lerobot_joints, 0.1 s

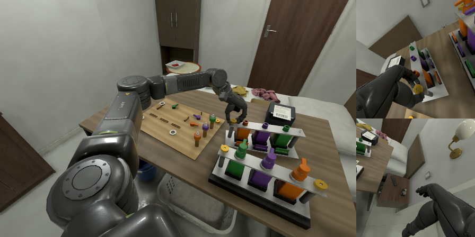R joints 14 119 15 121 107 -67 38, 364 -334 1190, 0 0 -100, 100 0 0, 96, tips 15 -12 123, 21 106 124, 4 106 125, -13 107 122, -28 104 102. L joints 90 62 -88 79 106 -55 -28, 559 351 968, 0 -1 -100, -77 64 -1, 23, tips 20 -26 125, 23 -66 126, 5 -62 125, -10 -41 57, -22 -42 51. Torso joints 294. Base. Head 54 37. Camera 62 71 1397, 44 65 -62, 81 -59 -3
{"right_j1.pos": 14.4, "right_j2.pos": 118.8, "right_j3.pos": 15.5, "right_j4.pos": 121.4, "right_j5.pos": 107.4, "right_j6.pos": -66.9, "right_j7.pos": 38.0, "right_grip.pos": 100, "right_thumb_x.pos": 15.0, "right_thumb_y.pos": -12.1, "right_thumb_z.pos": 123.1, "right_index_x.pos": 21.1, "right_index_y.pos": 105.7, "right_index_z.pos": 124.2, "right_middle_x.pos": 4.0, "right_middle_y.pos": 106.3, "right_middle_z.pos": 125.3, "right_ring_x.pos": -12.5, "right_ring_y.pos": 106.7, "right_ring_z.pos": 121.6, "right_little_x.pos": -28.1, "right_little_y.pos": 104.4, "right_little_z.pos": 102.2, "left_j1.pos": 89.9, "left_j2.pos": 61.8, "left_j3.pos": -88.4, "left_j4.pos": 79.3, "left_j5.pos": 105.6, "left_j6.pos": -55.4, "left_j7.pos": -27.7, "left_grip.pos": 24, "left_thumb_x.pos": 19.9, "left_thumb_y.pos": -26.3, "left_thumb_z.pos": 124.8, "left_index_x.pos": 22.7, "left_index_y.pos": -66.2, "left_index_z.pos": 125.8, "left_middle_x.pos": 4.6, "left_middle_y.pos": -62.4, "left_middle_z.pos": 124.7, "left_ring_x.pos": -9.9, "left_ring_y.pos": -41.0, "left_ring_z.pos": 56.8, "left_little_x.pos": -21.9, "left_little_y.pos": -42.1, "left_little_z.pos": 51.0, "t1.pos": 294.0, "forward.pos": 0.0, "left.pos": 0.0, "turn_left.pos": 0.0, "pan.pos": 54.0, "tilt.pos": 37.1}

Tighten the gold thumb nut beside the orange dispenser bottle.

{"right_j1.pos": 14.4, "right_j2.pos": 118.8, "right_j3.pos": 15.5, "right_j4.pos": 121.4, "right_j5.pos": 107.4, "right_j6.pos": -67.0, "right_j7.pos": 38.0, "right_grip.pos": 100, "right_thumb_x.pos": 14.9, "right_thumb_y.pos": -12.0, "right_thumb_z.pos": 123.1, "right_index_x.pos": 21.1, "right_index_y.pos": 105.6, "right_index_z.pos": 124.3, "right_middle_x.pos": 3.9, "right_middle_y.pos": 106.3, "right_middle_z.pos": 125.3, "right_ring_x.pos": -12.6, "right_ring_y.pos": 106.7, "right_ring_z.pos": 121.6, "right_little_x.pos": -28.2, "right_little_y.pos": 104.3, "right_little_z.pos": 102.2, "left_j1.pos": 90.0, "left_j2.pos": 61.8, "left_j3.pos": -88.5, "left_j4.pos": 79.4, "left_j5.pos": 105.4, "left_j6.pos": -55.5, "left_j7.pos": -27.6, "left_grip.pos": 33, "left_thumb_x.pos": 17.9, "left_thumb_y.pos": -21.3, "left_thumb_z.pos": 124.8, "left_index_x.pos": 22.7, "left_index_y.pos": -72.2, "left_index_z.pos": 125.8, "left_middle_x.pos": 5.6, "left_middle_y.pos": -70.4, "left_middle_z.pos": 124.7, "left_ring_x.pos": -9.9, "left_ring_y.pos": -41.0, "left_ring_z.pos": 58.8, "left_little_x.pos": -20.9, "left_little_y.pos": -40.2, "left_little_z.pos": 53.0, "t1.pos": 294.0, "forward.pos": 0.0, "left.pos": 0.0, "turn_left.pos": 0.0, "pan.pos": 54.0, "tilt.pos": 37.1}
